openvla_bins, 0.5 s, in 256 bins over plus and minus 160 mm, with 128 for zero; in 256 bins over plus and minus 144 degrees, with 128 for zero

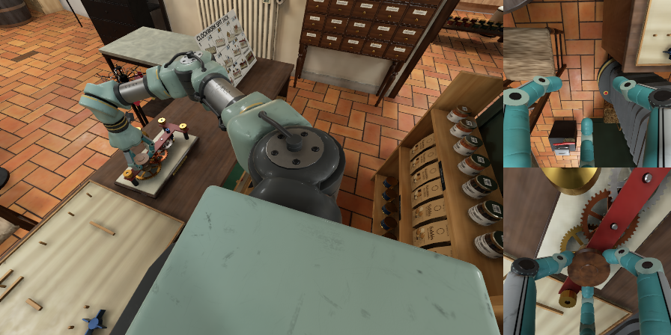R -392 -31 721, -1 60 80, 94 29 -21, 45, tips 0 -28 146, 27 16 146, -28 17 146. L -477 461 141, 0 60 80, -10 -79 60, 75, tips 0 46 146, 39 -23 147, -40 -23 146. Base. Head -71 53. Camera 649, 0 -60 -80

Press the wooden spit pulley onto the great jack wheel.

128 128 128 128 128 128 100 128 108 135 153 142 139 103 143 138 128 128 128 128 128 128 136 128 128 128 128 128 128 128 128 128 128 128 128 128 128
